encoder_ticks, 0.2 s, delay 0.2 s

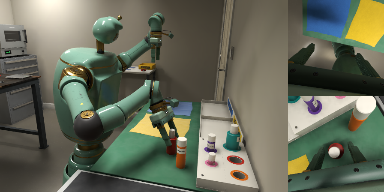R joints 78 52 -64 124 95 -123 120, 524 -251 921, 45 -14 -88, -27 -96 2, 62. L joints 144 52 -85 117 -103 142 -161, 348 221 1174, 0 0 -100, 0 -100 0, 110. Torso joints 242. Base. Camera 616 -1005 1316, -25 93 -28, 96 27 1
2934,2638,1316,3456,3128,650,3410,62,3686,2638,1085,3377,876,3664,213,110,242,0,0,2048

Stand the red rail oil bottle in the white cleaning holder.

2921,2638,1316,3455,3108,662,3403,62,3686,2638,1084,3377,876,3664,213,110,242,0,0,2048
